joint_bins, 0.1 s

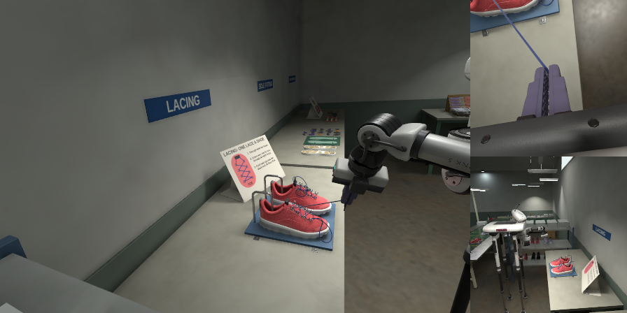R joints -107 100 67 133 54 78 -122, 535 116 305, 21 -37 -91, -98 -7 -20, 4. Torso joints 676. Base. Camera 564 745 639, 40 -86 -32, -92 -39 -9

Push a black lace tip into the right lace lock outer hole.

128 128 128 128 128 128 128 0 128 128 128 128
